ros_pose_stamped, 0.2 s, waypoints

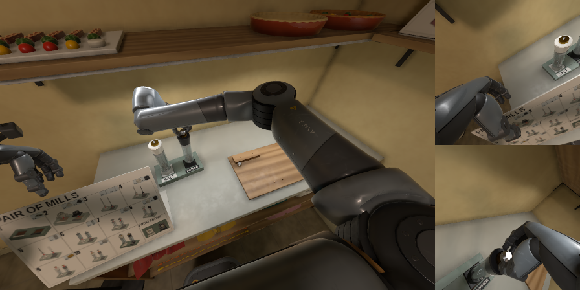R 630 -5 261, 1 0 -100, 54 -84 0, 24, tips 16 26 123, 25 67 124, 6 67 124, -13 42 57. L 434 356 337, -34 -9 -94, -90 -26 35, 59, tips 17 -9 124, 27 -85 125, 6 -85 125, -16 -85 121. Base. Head -16 47. Camera 127 -21 684, 66 -19 -73, -28 -96 0
right_pose: {position: {x: 0.6297, y: -0.0047, z: 0.2613}, orientation: {x: 0.960, y: 0.281, z: 0.002, w: 0.001}}
right_gripper: {position: 0.0239}
right_thumb: {thumb_x: 0.0158, thumb_y: 0.0265, thumb_z: 0.1233}
right_index: {index_x: 0.0254, index_y: 0.0673, index_z: 0.1243}
right_middle: {middle_x: 0.0056, middle_y: 0.0666, middle_z: 0.1238}
right_ring: {ring_x: -0.0135, ring_y: 0.0420, ring_z: 0.0573}
left_pose: {position: {x: 0.4338, y: 0.3564, z: 0.3365}, orientation: {x: 0.786, y: -0.592, z: -0.110, w: 0.138}}
left_gripper: {position: 0.0594}
left_thumb: {thumb_x: 0.0166, thumb_y: -0.0088, thumb_z: 0.1239}
left_index: {index_x: 0.0270, index_y: -0.0845, index_z: 0.1248}
left_middle: {middle_x: 0.0056, middle_y: -0.0849, middle_z: 0.1247}
left_ring: {ring_x: -0.0160, ring_y: -0.0850, ring_z: 0.1207}
base: {forward: 0.0000, left: 0.0000, turn_left: 0.000}
head: {pan: -0.280, tilt: 0.820}

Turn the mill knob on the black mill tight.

right_pose: {position: {x: 0.6288, y: -0.0057, z: 0.2613}, orientation: {x: 0.880, y: 0.475, z: 0.000, w: -0.001}}
right_gripper: {position: 0.0273}
right_thumb: {thumb_x: 0.0158, thumb_y: 0.0254, thumb_z: 0.1232}
right_index: {index_x: 0.0253, index_y: 0.0684, index_z: 0.1243}
right_middle: {middle_x: 0.0056, middle_y: 0.0677, middle_z: 0.1238}
right_ring: {ring_x: -0.0135, ring_y: 0.0417, ring_z: 0.0570}
left_pose: {position: {x: 0.4335, y: 0.3559, z: 0.3367}, orientation: {x: 0.786, y: -0.592, z: -0.111, w: 0.138}}
left_gripper: {position: 0.0598}
left_thumb: {thumb_x: 0.0167, thumb_y: -0.0085, thumb_z: 0.1238}
left_index: {index_x: 0.0271, index_y: -0.0847, index_z: 0.1248}
left_middle: {middle_x: 0.0056, middle_y: -0.0851, middle_z: 0.1247}
left_ring: {ring_x: -0.0161, ring_y: -0.0852, ring_z: 0.1207}
base: {forward: 0.0001, left: 0.0000, turn_left: 0.000}
